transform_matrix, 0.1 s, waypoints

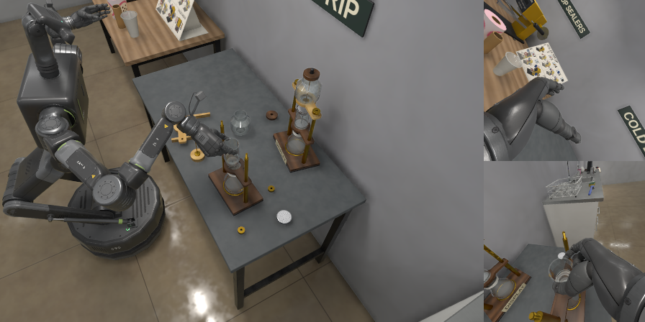R 625 -367 285, 68 17 -71, 23 -97 -1, 35, tips 15 10 124, 15 77 125, 6 45 63, -10 43 56, -22 41 51. L 200 491 369, 95 -30 11, -31 -95 7, 96, tips 15 12 123, 21 -106 124, 4 -106 125, -13 -107 122, -28 -104 102. Base. Camera 496 -1075 1138, 14 59 -79, 97 -23 0
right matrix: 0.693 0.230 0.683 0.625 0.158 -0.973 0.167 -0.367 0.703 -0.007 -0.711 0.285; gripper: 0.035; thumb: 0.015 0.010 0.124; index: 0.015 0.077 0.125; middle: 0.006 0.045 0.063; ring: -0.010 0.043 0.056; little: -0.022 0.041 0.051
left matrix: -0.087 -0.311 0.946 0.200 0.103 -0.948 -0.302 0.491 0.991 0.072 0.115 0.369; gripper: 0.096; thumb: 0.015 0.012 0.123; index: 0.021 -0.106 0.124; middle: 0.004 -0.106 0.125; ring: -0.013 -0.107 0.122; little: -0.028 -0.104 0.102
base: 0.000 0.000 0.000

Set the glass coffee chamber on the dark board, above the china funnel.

right matrix: 0.689 0.216 0.692 0.634 0.151 -0.976 0.154 -0.365 0.709 -0.002 -0.706 0.281; gripper: 0.021; thumb: 0.017 0.029 0.122; index: 0.017 0.059 0.122; middle: 0.006 0.045 0.062; little: -0.021 0.040 0.052
left matrix: -0.088 -0.311 0.946 0.199 0.104 -0.948 -0.302 0.491 0.991 0.072 0.115 0.368
base: 0.000 0.000 0.001
